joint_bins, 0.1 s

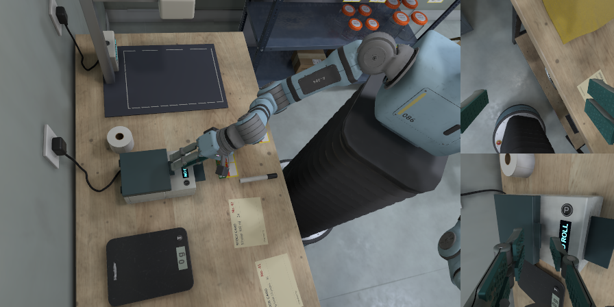R joints 25 34 102 4 -93 131, 490 -476 1028, 49 -49 -72, -51 51 -70, 35. L joints 56 4 76 13 -114 -158, 565 206 1070, 30 -15 -94, 27 -93 24, 120. Torso joints 420. Camera 755 -302 1800, -43 -10 -90, -54 82 17

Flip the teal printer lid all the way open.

129 128 121 128 134 127 75 128 128 128 128 128 128 255 128
